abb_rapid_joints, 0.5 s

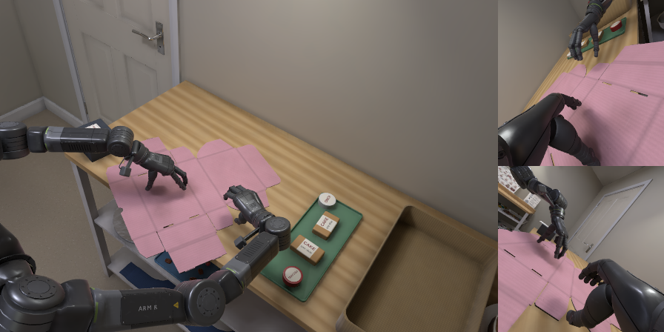R joints 56 31 -41 40 123 -70 -90, 618 -217 921, 21 54 -82, 30 76 58, 63, tips 15 8 125, 21 86 126, 4 86 126, -12 86 122, -28 88 109. L joints 64 25 -73 80 63 -48 4, 565 17 898, 7 -6 -100, -66 75 -9, 96, tips 15 12 123, 24 -106 124, 6 -106 125, -10 -40 66, -21 -39 60. Torso joints 339. Base. Camera -52 -646 1893, 62 36 -70, 58 -81 9
T_ROB_R: MoveAbsJ [55.7,30.8,-40.6,39.6,122.8,-69.8,-90.0], vmax, fine, tool0;
T_ROB_R: g_MoveTo 62.6;
T_ROB_R: Set_thumb [15.2,8.1,124.7];
T_ROB_R: Set_index [20.8,85.6,125.5];
T_ROB_R: Set_middle [4.0,85.7,125.5];
T_ROB_R: Set_ring [-12.4,86.4,121.7];
T_ROB_R: Set_little [-28.0,87.8,109.5];
T_ROB_L: MoveAbsJ [64.4,24.9,-73.1,80.1,62.6,-48.4,3.8], vmax, fine, tool0;
T_ROB_L: g_MoveTo 96.0;
T_ROB_L: Set_thumb [15.3,11.9,122.6];
T_ROB_L: Set_index [23.7,-105.7,124.3];
T_ROB_L: Set_middle [6.2,-106.4,125.2];
T_ROB_L: Set_ring [-10.2,-40.1,65.8];
T_ROB_L: Set_little [-21.2,-39.1,60.0];
Set_torso [338.9];
Set_base [0.0,0.0,0.0];

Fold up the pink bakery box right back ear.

T_ROB_R: MoveAbsJ [55.5,31.0,-40.5,40.0,122.8,-69.7,-89.9], vmax, fine, tool0;
T_ROB_R: g_MoveTo 62.4;
T_ROB_R: Set_thumb [15.3,8.1,124.7];
T_ROB_R: Set_middle [3.9,85.7,125.6];
T_ROB_R: Set_ring [-12.5,85.6,121.7];
T_ROB_L: MoveAbsJ [68.0,12.1,-70.8,49.8,81.6,-52.2,-29.6], vmax, fine, tool0;
T_ROB_L: Set_thumb [15.3,11.8,122.6];
T_ROB_L: Set_index [24.4,-105.0,124.3];
T_ROB_L: Set_middle [7.0,-106.1,125.2];
T_ROB_L: Set_ring [-10.3,-40.1,65.7];
T_ROB_L: Set_little [-20.9,-39.1,59.9];
